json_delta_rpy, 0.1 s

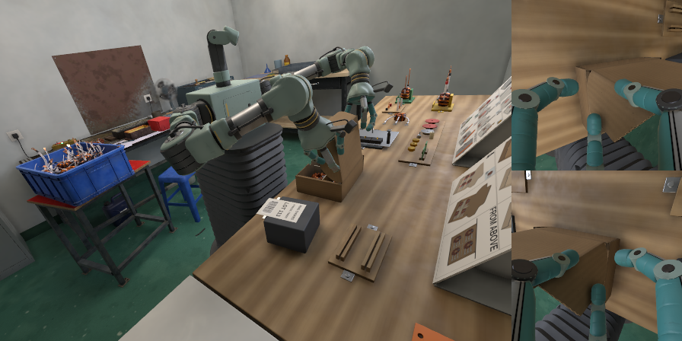R 572 -105 161, 13 50 -86, -31 -80 -51, 46, tips 0 -31 147, 27 16 146, -26 17 147. L 538 165 161, 25 -45 -86, 50 -70 51, 46, tips 0 31 147, 27 -16 146, -25 -18 146. Base. Camera 873 -659 472, -67 59 -46, 71 68 -16

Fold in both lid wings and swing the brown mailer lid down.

{"right": {"position": {"x": -4.7, "y": 5.4, "z": -1.4}, "grip": 0.33}, "left": {"position": {"x": -3.9, "y": -5.9, "z": -1.7}, "grip": 0.34, "middle": {"middle_x": -0.7, "middle_y": 1.3, "middle_z": 0.1}}}
